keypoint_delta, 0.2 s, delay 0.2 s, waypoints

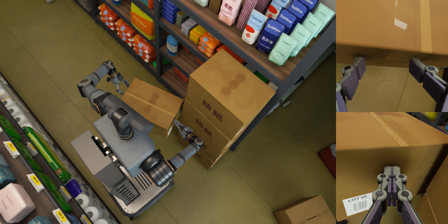R 79 1658 660, -59 24 77, 77 -11 62, 0. L -281 1661 900, 48 75 -46, -38 -30 -88, 84. Camera 2277, 1 91 41, 100 -1 0

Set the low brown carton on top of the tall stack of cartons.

R487453510498493501498493501 L512455495502495498505493487
